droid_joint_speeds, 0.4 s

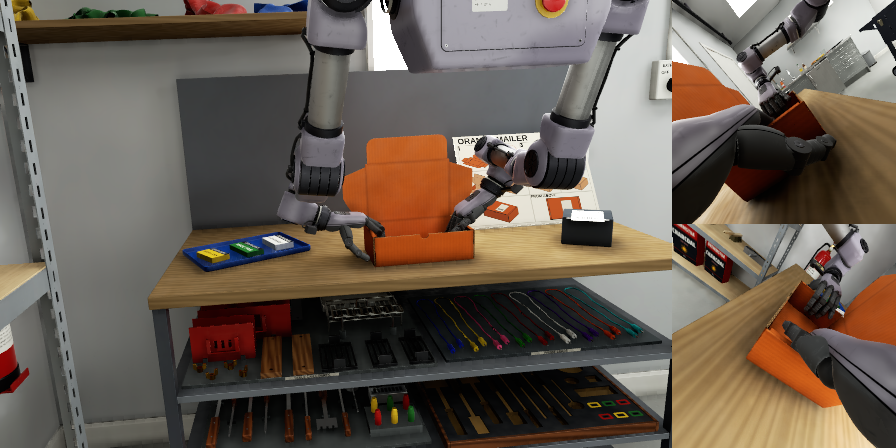R joints 14 -6 82 29 -93 -85, 452 -133 826, 0 -4 -100, 3 100 -4, 0, tips 56 104 74, 23 78 125, 5 77 130, -13 77 121, -39 100 104. L joints 18 8 63 73 -88 -99, 456 128 823, 2 -49 -87, -2 87 -49, 32, tips 77 -30 107, 23 -77 125, 5 -76 125, -14 -85 121, -39 -100 104. Torso joints 566. Base. Camera -854 327 1214, 97 -8 -23, -10 -99 -4

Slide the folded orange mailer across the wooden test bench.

[0.00, 0.00, 0.00, 0.00, 0.00, 0.00, 1.00, 0.000, 0.000, 0.000, 0.000, 0.000, 0.000, 0.000, 0.000, 0.000, 0.000, 0.000, 0.000, 0.000, 0.000, 0.000, 0.13, 0.01, -0.38, 0.11, 0.00, -0.25, 0.67, 0.000, 0.000, 0.000, 0.000, 0.000, 0.000, 0.000, 0.000, 0.000, 0.000, 0.000, 0.000, 0.000, 0.000, 0.000, -0.001, 0.000, 0.000, 0.000]
